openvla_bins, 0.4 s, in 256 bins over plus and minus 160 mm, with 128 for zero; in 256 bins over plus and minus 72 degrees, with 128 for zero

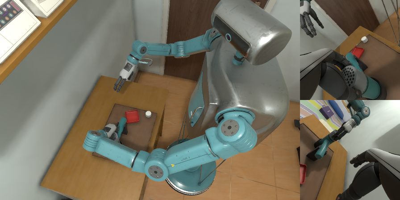R -150 -91 1086, -31 56 77, -49 60 -64, 96, tips 15 -12 123, 21 106 124, 4 106 125. L -191 197 997, 0 57 82, -23 80 -55, 50, tips 11 -13 124, 22 -77 125, 5 -78 126. Base. Camera 1107, 0 -57 -82

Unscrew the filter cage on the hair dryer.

128 128 128 128 128 128 255 128 128 128 128 128 128 128 128 128 128 127 129 127 88 70 91 129 127 127 128 128 128 128 128 127 128 128 128
